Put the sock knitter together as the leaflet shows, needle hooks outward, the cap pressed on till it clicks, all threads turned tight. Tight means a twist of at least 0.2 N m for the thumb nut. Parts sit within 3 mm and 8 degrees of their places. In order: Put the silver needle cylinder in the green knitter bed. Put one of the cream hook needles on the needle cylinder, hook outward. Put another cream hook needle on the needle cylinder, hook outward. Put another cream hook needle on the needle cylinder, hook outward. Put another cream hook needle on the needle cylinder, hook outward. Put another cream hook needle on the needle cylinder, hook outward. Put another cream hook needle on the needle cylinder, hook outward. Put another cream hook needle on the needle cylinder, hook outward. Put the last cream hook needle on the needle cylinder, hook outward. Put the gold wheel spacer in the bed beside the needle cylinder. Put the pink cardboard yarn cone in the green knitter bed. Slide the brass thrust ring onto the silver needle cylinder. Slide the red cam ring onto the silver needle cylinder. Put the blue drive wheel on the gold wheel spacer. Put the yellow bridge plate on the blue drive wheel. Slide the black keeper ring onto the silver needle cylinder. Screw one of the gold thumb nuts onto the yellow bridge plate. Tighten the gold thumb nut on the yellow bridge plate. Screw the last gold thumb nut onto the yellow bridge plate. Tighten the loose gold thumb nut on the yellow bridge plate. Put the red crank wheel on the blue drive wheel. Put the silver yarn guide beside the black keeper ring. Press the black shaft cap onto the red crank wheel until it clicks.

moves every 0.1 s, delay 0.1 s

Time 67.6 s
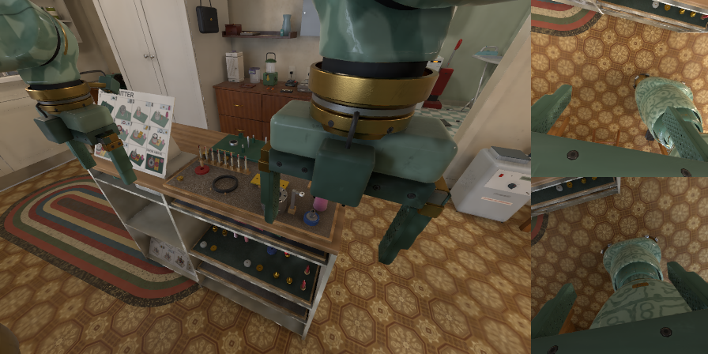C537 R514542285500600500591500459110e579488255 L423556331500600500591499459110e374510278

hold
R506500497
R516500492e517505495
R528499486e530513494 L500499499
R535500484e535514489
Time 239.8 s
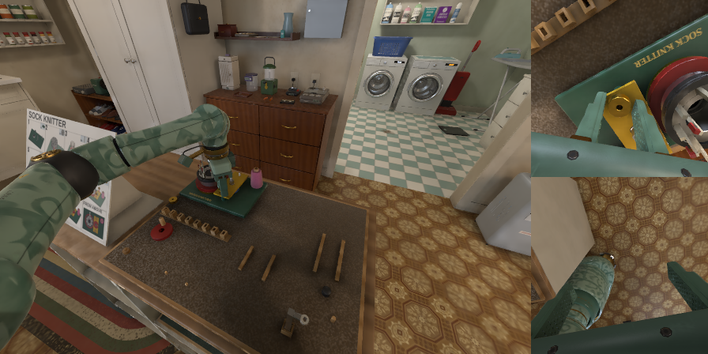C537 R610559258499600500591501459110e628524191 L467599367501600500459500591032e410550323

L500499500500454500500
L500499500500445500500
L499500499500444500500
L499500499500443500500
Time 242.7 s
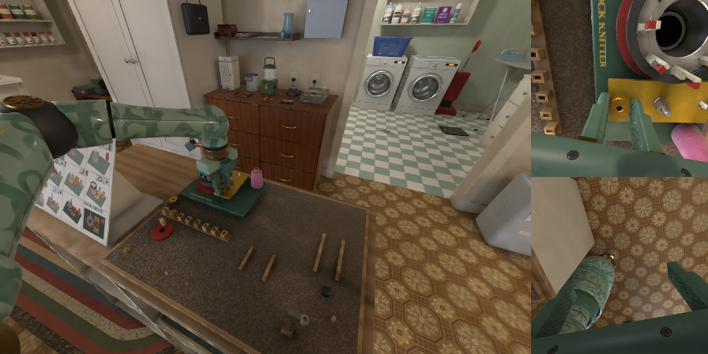C537 R610559258499600500591501459110e628524191 L467600367500600500560500580024e412528323

L500499500500524500500
L501499500500546499500
L501499500500555499500e498507500
L500499500500556500500
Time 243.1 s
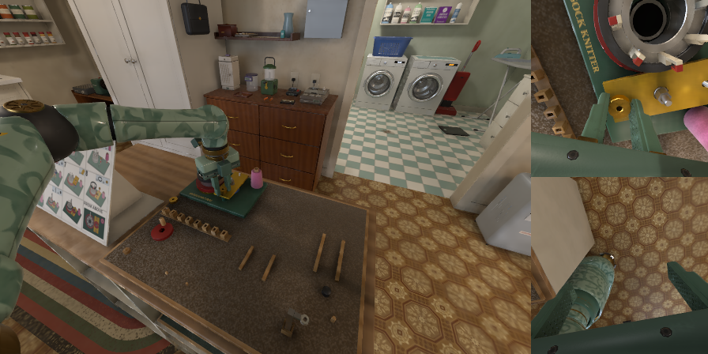C537 R610559258499600500591501459110e628524191 L467600367500600500585500553024e411530323

L500499499500557500500
L500499499500557499500
L500499499500556500500
L500499499500556500500
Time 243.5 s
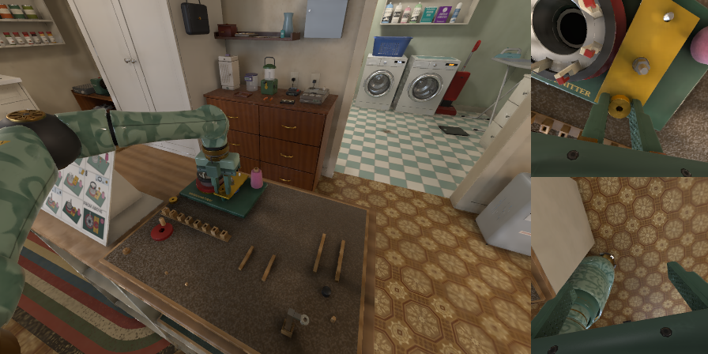C537 R610559258499600500591501459110e628524191 L467600367500600500595500470024e410534323

L500499500500556500500e499506500
L500499500500557500500
L500499500500557500500
L500499500500556500500
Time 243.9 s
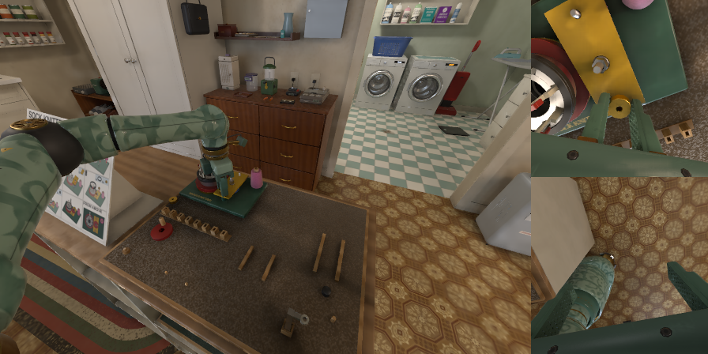C537 R610559258499600500591501459110e628524191 L467600367500600500528500404024e409538323

L500499500500557500500
L500499500500557500500
L500499500500556500500e501505500
L500499500500556500500
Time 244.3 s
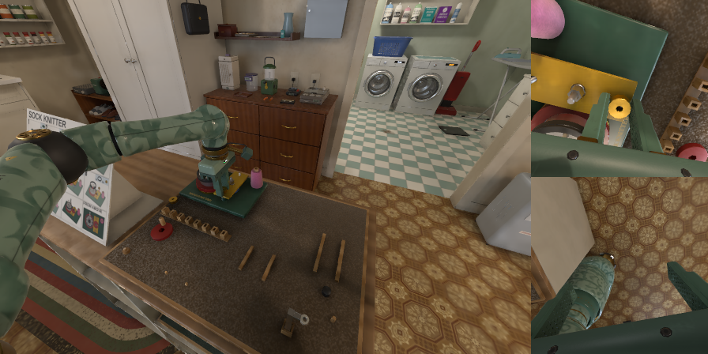C537 R610559258499600500591501459110e628524191 L467600367501600500454500411024e409542323

L500499500500557500500
L500499500500557500500
L500499500500556500500
L500499500500556500500
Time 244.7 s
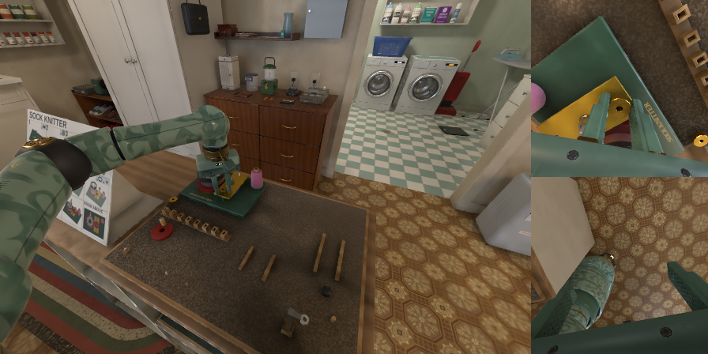C537 R610559258499600500591501459110e628524191 L467600367501600500402501478024e409545323

L500499500500557500500
L500499500500557500500e501505500
L500499500500556500500
L501499500500552500500
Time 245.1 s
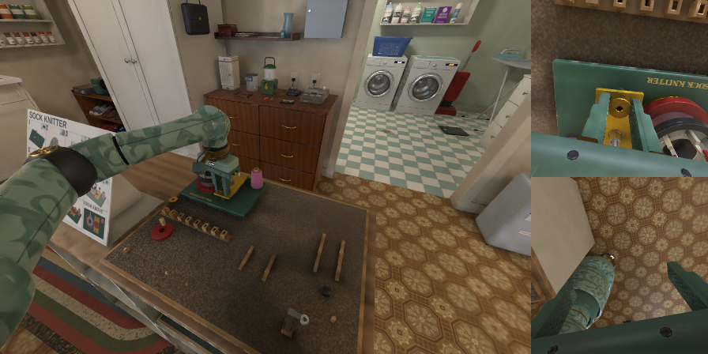C537 R610559258499600500591501459110e628524191 L467600367500600500421500561024e410548323

L501499500500533499500
hold
hold
L500499500500500500500
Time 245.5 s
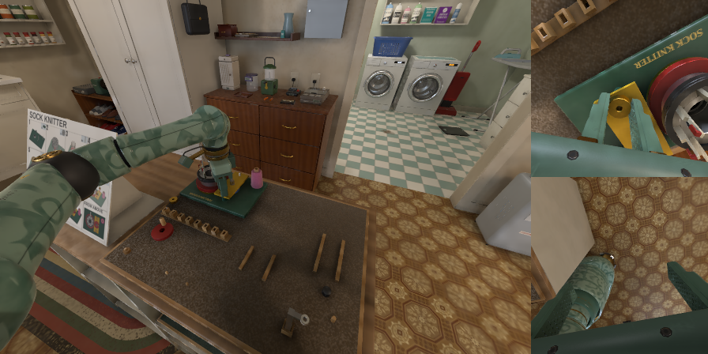C537 R610559258499600500591501459110e628524191 L467600367501600500460500592024e410551323

L500499500500500500510
L500499500500499500507
hold
L500500499
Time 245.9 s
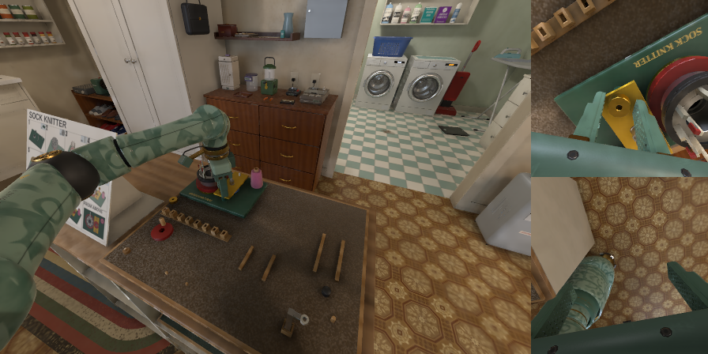C537 R610559258499600500591501459110e628524191 L467600368501600500460500592033e410550323

L500500499500496500500
L500500499500476500500
L500500499500454500500
L500499500500445500500
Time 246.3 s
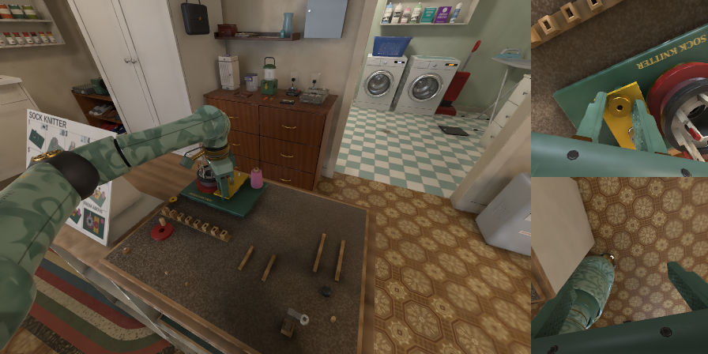C537 R610559258499600500591501459110e628524191 L467600367501600500446500584031e410550323

L500499500500444500500
L500499500500444500500
L499500499500443500500
L499499499500443500500e498489500
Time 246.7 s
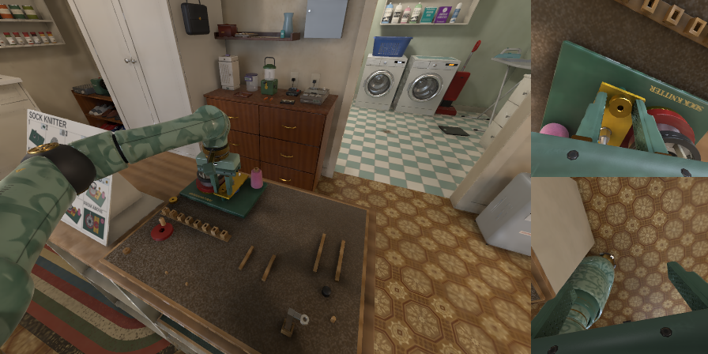C537 R610559258499600500591501459110e628524191 L467600368501600500401501514031e410547323

L500499500500444500500
L500499500500444500500
L500500499500444500500
L500499499500443500500
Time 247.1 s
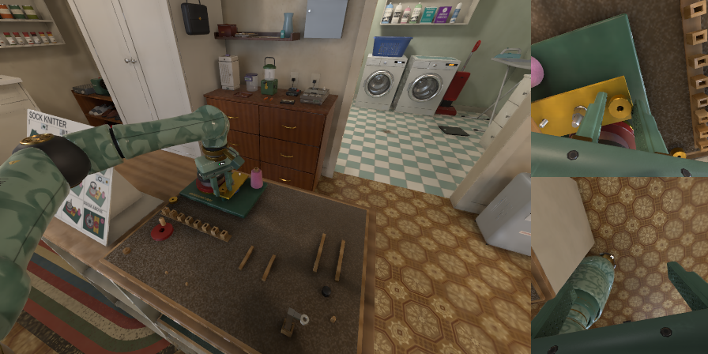C537 R610559258499600500591501459110e628524191 L467600368501600500434501425031e409542323

L500499500500444500500
L500500500500444500500
L500499499500443500500e502489501
L500499499500444500500
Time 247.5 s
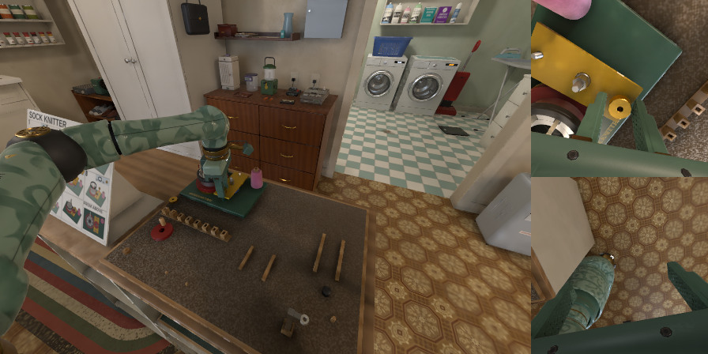C537 R610559258499600500591501459110e628524191 L467600368501600501503501400031e409540323

L500499500500444500500
L500500500499444500500
L500499500500444500500
L499499499500443500500
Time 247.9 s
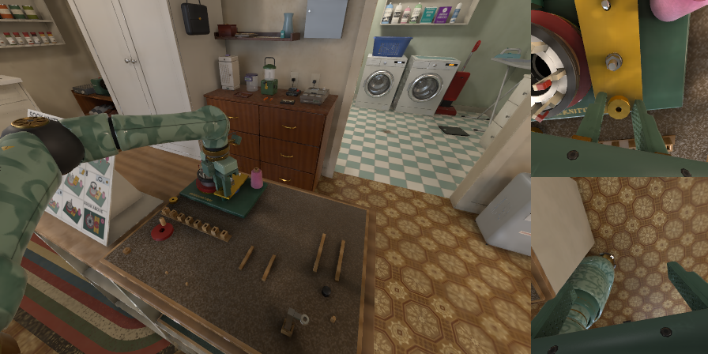C537 R610559258499600500591501459110e628524191 L467600368500600500579500438031e410536323

L499499499500443499500
L500499500500444500500e501488499
L500500499500444500500
L500499499500443500500
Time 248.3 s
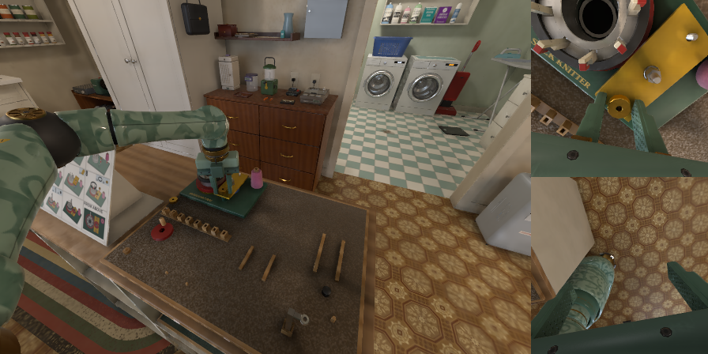C537 R610559258499600500591501459110e628524191 L467600367500600500598500521031e411532323

L500499499500448500500
L500499500500468500500
L500500500500489500469
hold
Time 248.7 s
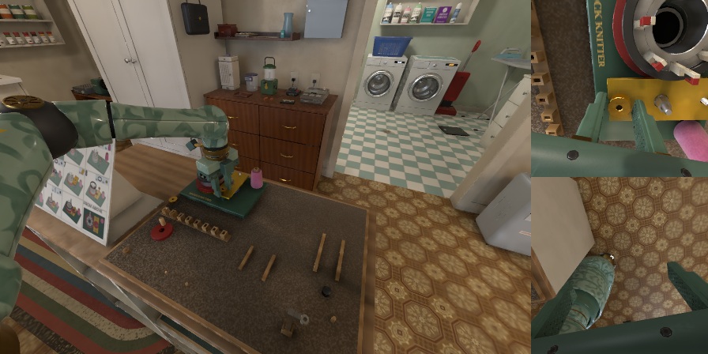C537 R610559258499600500591501459110e628524191 L467600367500600500559500580027e412528323

hold
hold
L500500500501504500500
L500500500501525500500
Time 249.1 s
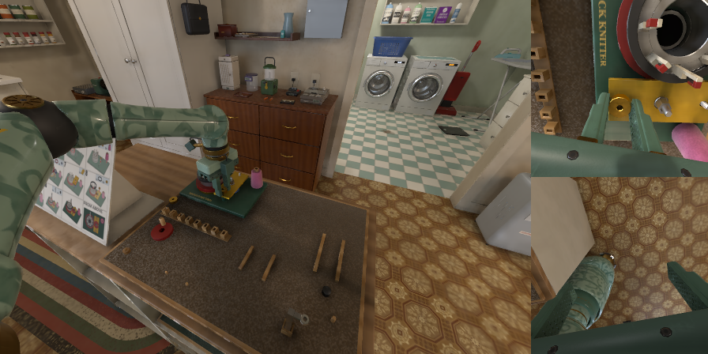C537 R610559258499600500591501459110e628524191 L467600367500600500560500580025e412528323

L500500500500546499500
L500500500500555499500
L500500500500557500500e497507499
L500500501500557500500
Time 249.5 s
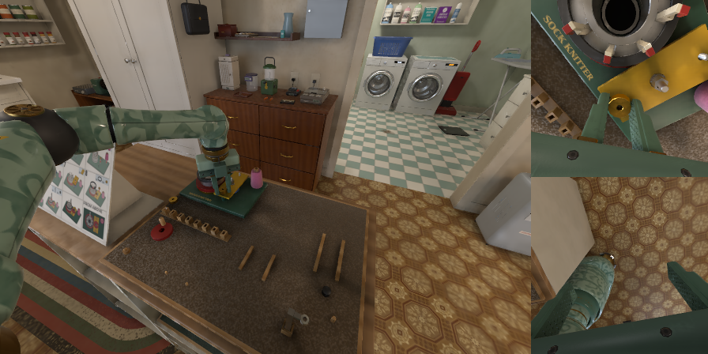C537 R610559258499600500591501459110e628524191 L467600367500600500599500513025e410532323

L500500501500556500500
L500500501500557500500
L501500500500557500500
L501500500500556499500
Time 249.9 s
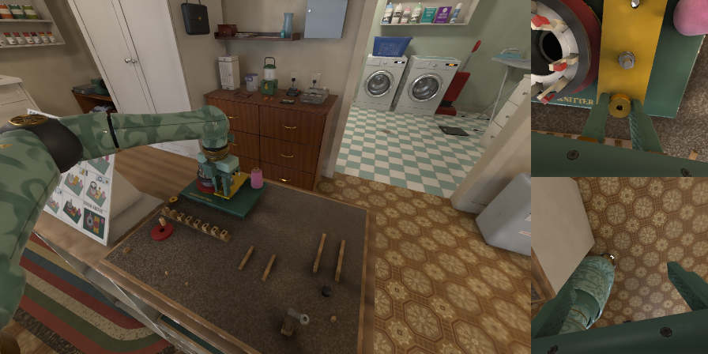C537 R610559258499600500591501459110e628524191 L467600367500600500581500441025e410535323

L501500500500557499500e499506500
L501500500500557500500
L501500500500556500500
L501500500500557499500
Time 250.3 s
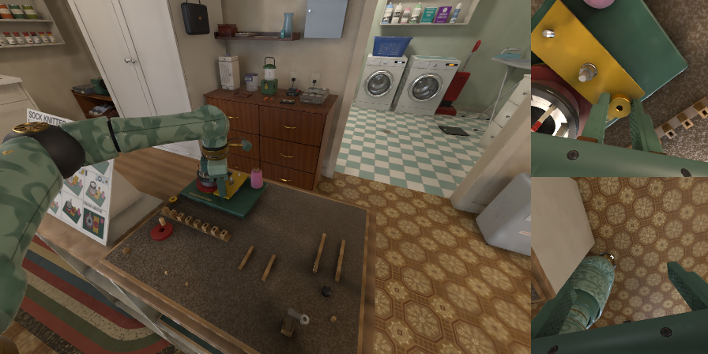C537 R610559258499600500591501459110e628524191 L467600367500600500507500400025e409538323

L501500500500557499500
L501500500500556500500
L501500499500556500500
L501500499500557500500e501505500
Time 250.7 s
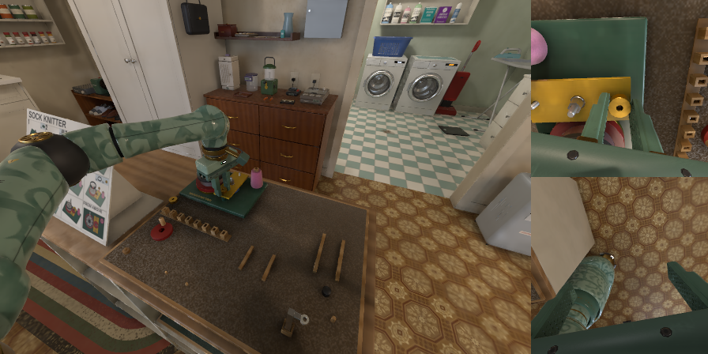C537 R610559258499600500591501459110e628524191 L467600367500600500428500430025e409542323

L501500499500557500500
L501500499500556500500
L501500499500557500500
L501500499500557500500
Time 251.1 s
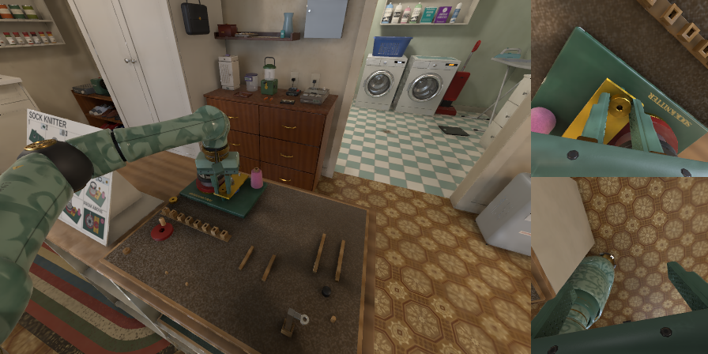C537 R610559258499600500591501459110e628524191 L467600368501600500401500510025e409546323

L500500499500557500500
L500500499500556500500
L500500499500553500500
L500500499500533500500
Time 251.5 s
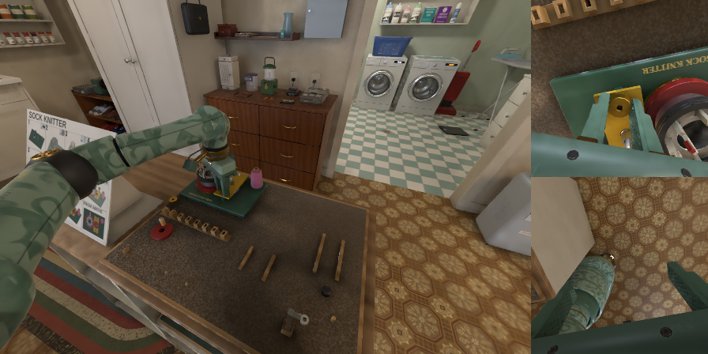C537 R610559258499600500591501459110e628524191 L467600367501600500443500582025e410550323

hold
hold
L500500499500500500500
L500500499500500500510
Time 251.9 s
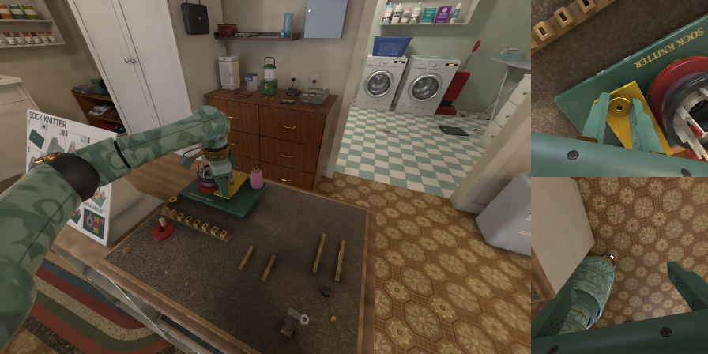C537 R610559258499600500591501459110e628524191 L467600368501600500460500592025e410551322

L500500499500500500507
L500499500500496500500
L499499500500476500500
L499499500500454500500e499490501
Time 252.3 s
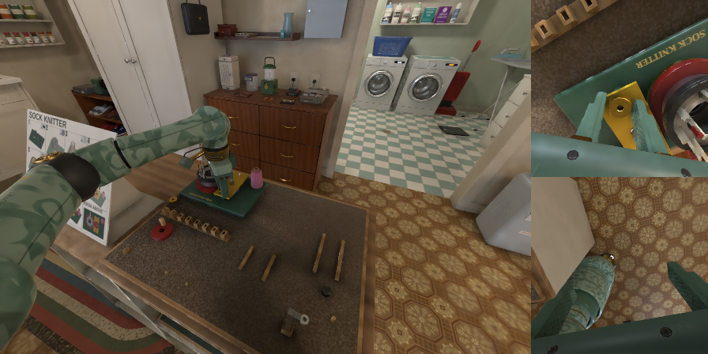C537 R610559258499600500591501459110e628524191 L467600367501600500453500588032e410551323

L500499500500445500500
L500499500500444500500
L500500499500444500500
L500500499500443500500
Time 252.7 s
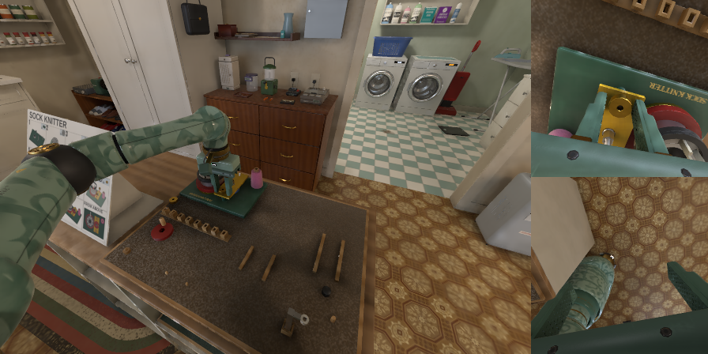C537 R610559258499600500591501459110e628524191 L467600368501600500401501514032e410547323

L500499499500443500500
L500499500500444500500
L499500500500444500500
L500499500500444500500e500489501
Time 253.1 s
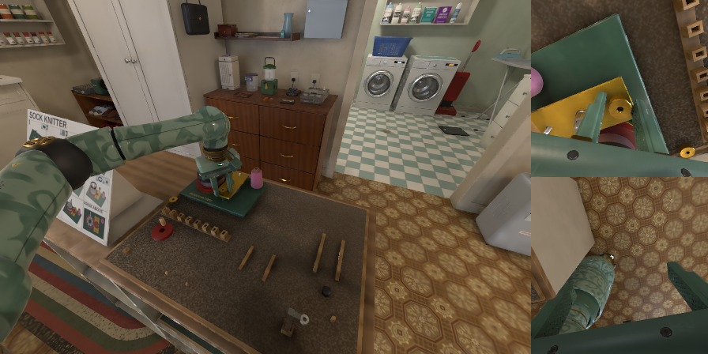C537 R610559258499600500591501459110e628524191 L467600368501600500419501441032e409544323

L500499499500444500500
L500499499500444500500
L500499500500443500500
L500499500500443500500
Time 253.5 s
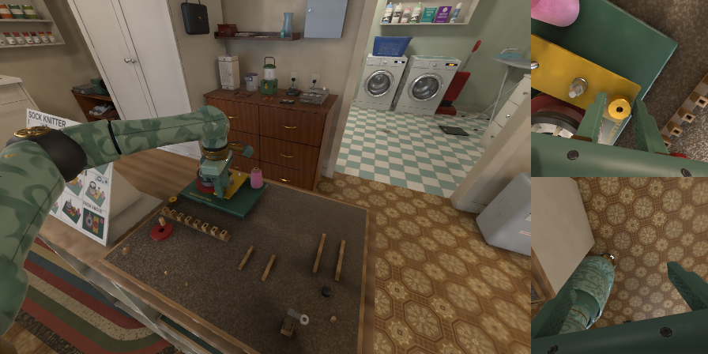C537 R610559258499600500591501459110e628524191 L467600367501600500493500400032e409540323

L500499500500444500500
L500500499500444500500
L499500499500444500500e501489500
L499499499500444500500
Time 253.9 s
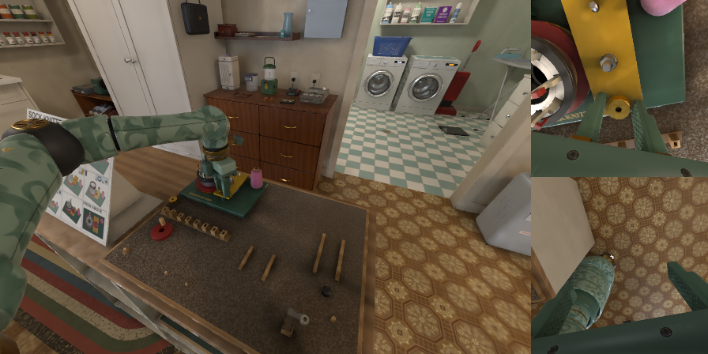C537 R610559258499600500591501459110e628524191 L467600367500600500571500430032e410537323

L500499500500443500500
L500500500500444499500
L500500500500443499500
L499499499500444500500
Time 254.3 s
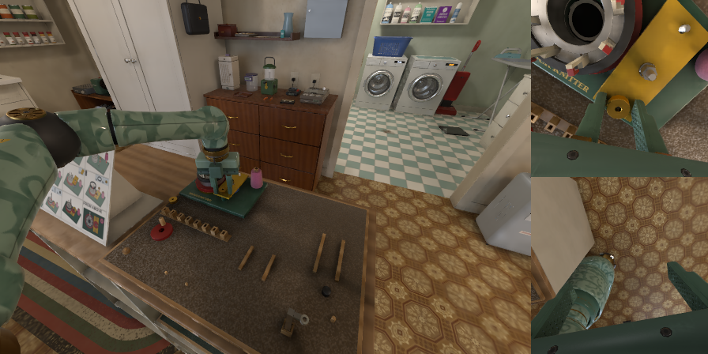C537 R610559258499600500591501459110e628524191 L467600367501600500600499510032e410533323

L500499499500444500500
L500499499500448500500e504487500
L500499500500468500500
L500499500500489500468
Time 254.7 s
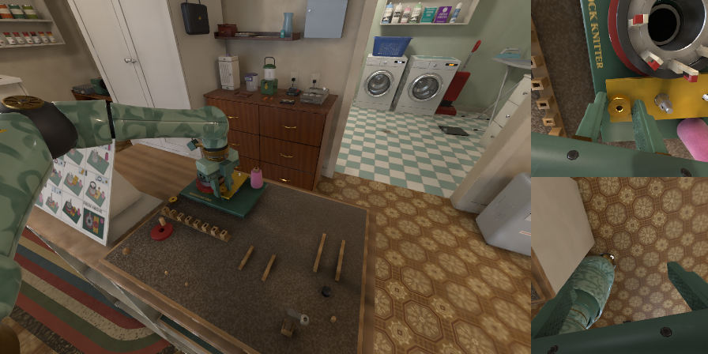C537 R610559258499600500591501459110e628524191 L467600367500600500560500580032e412528323

hold
hold
hold
L500499500500505500500
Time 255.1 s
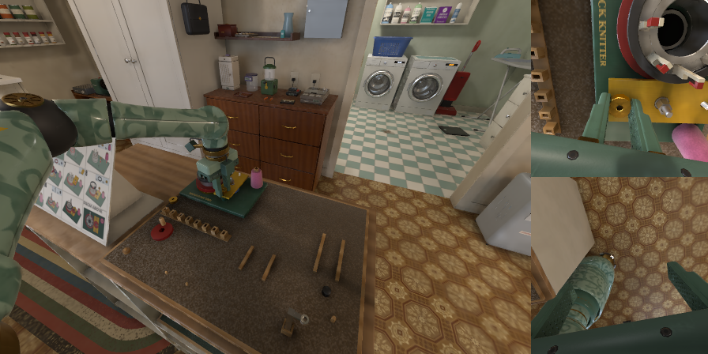C537 R610559258499600500591501459110e628524191 L467600367500600500559500581023e412528323

L500499500500524500500
L500499500500545500500
L500499501500555500500
L500499501500557500500
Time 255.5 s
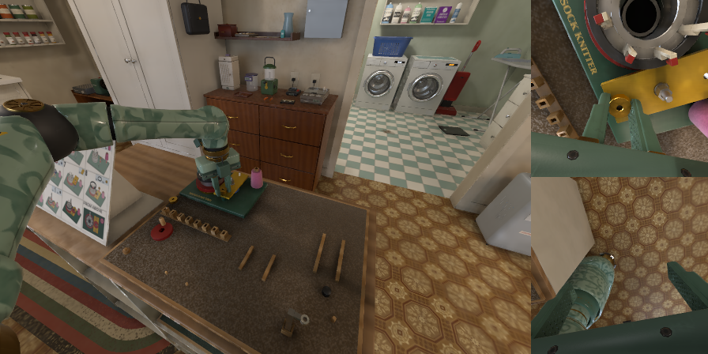C537 R610559258499600500591501459110e628524191 L467600367500600500589500545023e411530323

L500499501500556500500
L500499501500556499500
L501499501500557499500
L501499501500557500500
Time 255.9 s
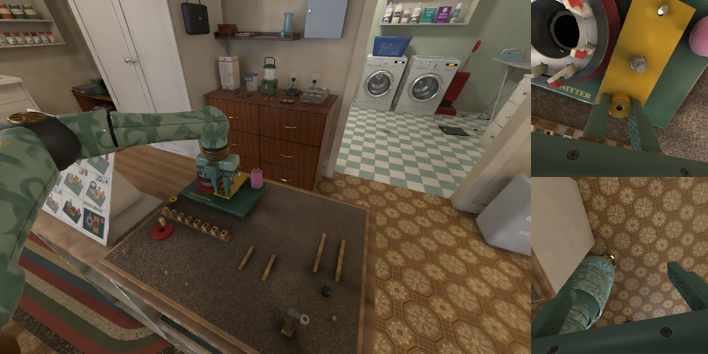C537 R610559258499600500591501459110e628524191 L467600367500600500593500462023e410534323

L501499501500557500500e500506500
L501499501500557499500
L501499500500557499500
L501499500500557499500
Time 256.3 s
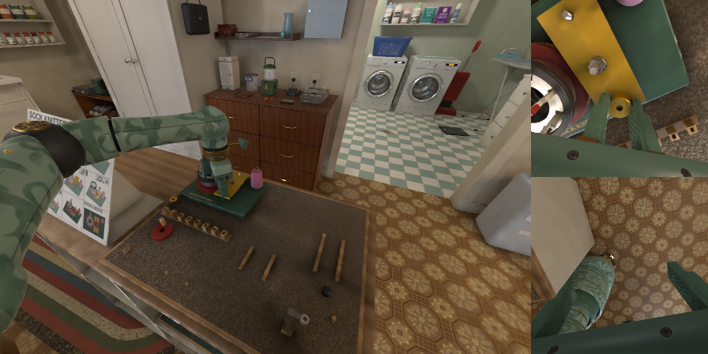C537 R610559258499600500591501459110e628524191 L467600367500600500532500405023e410538323

L502499500500557499500
L502499500500557499500
L502499500500557499500e500505500
L502499499500557499500
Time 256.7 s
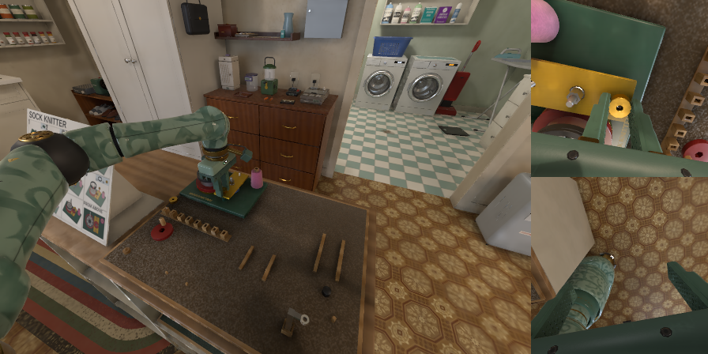C537 R610559258499600500591501459110e628524191 L467600367500600500448500414023e409542323

L501499499500557500500
L501499499500557500500
L501499499500557500500
L501499499499554500500
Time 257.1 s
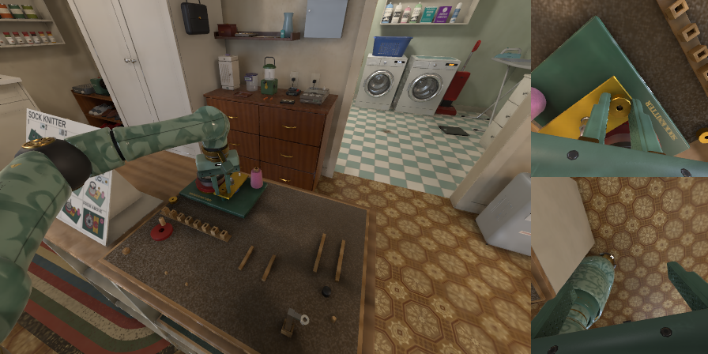C537 R610559258499600500591501459110e628524191 L467600367500600501400500494023e409546323

L501499499499544500500
L501499499500534500500
L500499499500529500500
L500499499500528500500
